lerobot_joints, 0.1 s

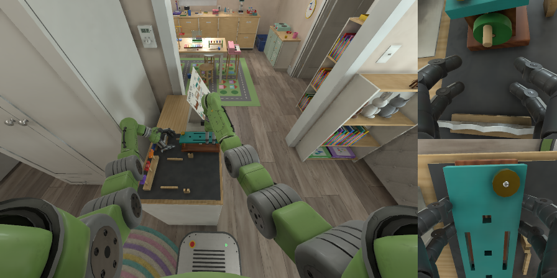R joints -20 44 20 37 136 126 -25, 647 -3 103, 0 1 -100, -100 -1 0, 73, tips 18 -45 147, 18 44 146, -18 44 146, -18 -45 146. L joints 23 38 17 30 82 -112 6, 654 237 53, 18 -69 -70, -97 0 -26, 61, tips 18 39 147, 18 -38 147, -18 -38 147, -18 38 147. Torso joints 729. Base. Camera 123 -9 750, 62 2 -79, 2 -100 -1
{"right_j1.pos": -19.6, "right_j2.pos": 44.0, "right_j3.pos": 20.4, "right_j4.pos": 37.2, "right_j5.pos": 135.7, "right_j6.pos": 126.2, "right_j7.pos": -25.2, "right_grip.pos": 58, "right_thumb_x.pos": 17.8, "right_thumb_y.pos": -45.3, "right_thumb_z.pos": 146.5, "right_index_x.pos": 18.4, "right_index_y.pos": 43.9, "right_index_z.pos": 146.3, "right_middle_x.pos": -18.4, "right_middle_y.pos": 44.0, "right_middle_z.pos": 146.4, "right_ring_x.pos": -18.4, "right_ring_y.pos": -45.1, "right_ring_z.pos": 146.3, "left_j1.pos": 23.1, "left_j2.pos": 37.9, "left_j3.pos": 16.9, "left_j4.pos": 30.1, "left_j5.pos": 82.4, "left_j6.pos": -112.4, "left_j7.pos": 6.0, "left_grip.pos": 48, "left_thumb_x.pos": 18.1, "left_thumb_y.pos": 38.7, "left_thumb_z.pos": 146.9, "left_index_x.pos": 18.4, "left_index_y.pos": -38.1, "left_index_z.pos": 146.9, "left_middle_x.pos": -18.4, "left_middle_y.pos": -37.6, "left_middle_z.pos": 146.8, "left_ring_x.pos": -18.4, "left_ring_y.pos": 38.0, "left_ring_z.pos": 146.9, "t1.pos": 728.7, "forward.pos": 0.0, "left.pos": 0.0, "turn_left.pos": 0.0}

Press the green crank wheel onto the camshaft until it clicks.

{"right_j1.pos": -19.7, "right_j2.pos": 44.1, "right_j3.pos": 20.3, "right_j4.pos": 37.2, "right_j5.pos": 135.7, "right_j6.pos": 126.3, "right_j7.pos": -25.0, "right_grip.pos": 46, "right_thumb_x.pos": 18.2, "right_thumb_y.pos": -15.6, "right_thumb_z.pos": 140.8, "right_index_x.pos": 17.4, "right_index_y.pos": -3.1, "right_index_z.pos": 132.2, "right_middle_x.pos": -19.4, "right_middle_y.pos": -3.9, "right_middle_z.pos": 131.4, "right_ring_x.pos": -19.4, "right_ring_y.pos": 3.8, "right_ring_z.pos": 131.3, "left_j1.pos": 23.1, "left_j2.pos": 37.9, "left_j3.pos": 16.9, "left_j4.pos": 30.1, "left_j5.pos": 82.4, "left_j6.pos": -112.4, "left_j7.pos": 6.0, "left_grip.pos": 49, "left_thumb_x.pos": 18.1, "left_thumb_y.pos": 39.7, "left_thumb_z.pos": 146.9, "left_index_x.pos": 18.4, "left_index_y.pos": -38.8, "left_index_z.pos": 147.0, "left_middle_x.pos": -18.4, "left_middle_y.pos": -39.1, "left_middle_z.pos": 146.6, "left_ring_x.pos": -18.4, "left_ring_y.pos": 38.3, "left_ring_z.pos": 147.1, "t1.pos": 728.7, "forward.pos": -0.2, "left.pos": 0.1, "turn_left.pos": 0.0}
